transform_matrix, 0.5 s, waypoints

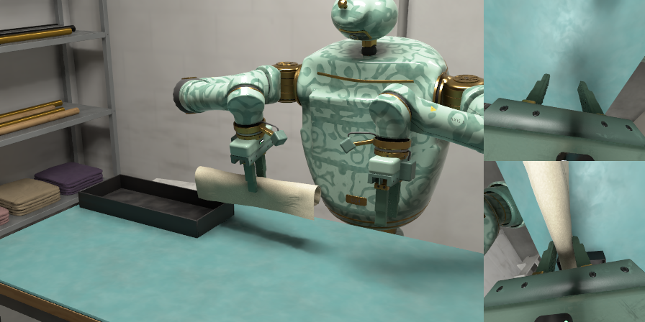R 493 -108 131, -19 1 -98, 98 0 -19, 30. L 534 208 133, 8 2 -100, -100 0 -8, 55. Camera 1604 558 604, -80 -51 -31, -53 85 -2
right matrix: 0.002 0.982 -0.190 0.493 1.000 -0.001 0.006 -0.108 0.006 -0.190 -0.982 0.131; gripper: 0.030
left matrix: 0.000 -0.997 0.081 0.534 -1.000 0.002 0.016 0.208 -0.016 -0.081 -0.997 0.133; gripper: 0.055

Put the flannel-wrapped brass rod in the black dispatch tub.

right matrix: 0.001 0.980 -0.197 0.484 1.000 -0.001 0.002 -0.292 0.001 -0.197 -0.980 0.129; gripper: 0.000
left matrix: 0.001 -0.997 0.083 0.533 -1.000 0.001 0.018 0.208 -0.018 -0.083 -0.996 0.133
